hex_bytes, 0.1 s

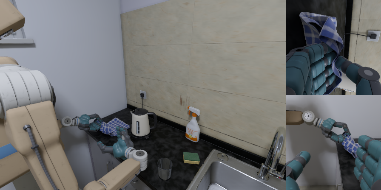R -214 540 707, -70 7 71, 71 0 70, 109, tips 0 -69 181, 43 66 184, 14 66 184, -14 66 184, -43 66 184. L -385 598 1008, 64 42 64, 29 -91 31, 0, tips 0 17 180, 43 -5 183, 14 -5 183, -14 -5 183, -43 -5 183. Camera 1515, -1 34 94, 100 3 0

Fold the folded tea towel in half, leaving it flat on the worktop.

8008008008008008004BC8008008008008008008008008008008008008008008007F47797C17C7811802FFF800800800800800800800800800800800800800800800
